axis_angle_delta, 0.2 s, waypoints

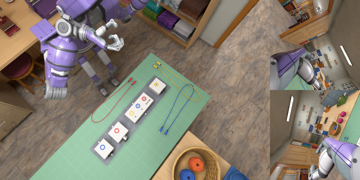R 442 17 567, 40 90 16, 88 -32 -35, 27, tips 16 17 108, 16 74 108, 6 44 74, -10 40 67. L 349 444 343, 70 -70 15, -72 -68 12, 96, tips 15 12 123, 21 -106 124, 4 -106 125, -13 -107 122. Base. Camera 771 -224 1066, -23 21 -95, 70 72 -1

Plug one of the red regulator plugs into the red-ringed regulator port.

right position: 0.0 0.0 0.0; gripper: 1.5; thumb: 0.1 1.0 -0.1; index: 0.1 -0.5 0.0; middle: 0.0 0.0 0.0; ring: 0.0 0.0 0.0
left position: 0.0 0.0 0.0
base: 0.0 0.0 0.0
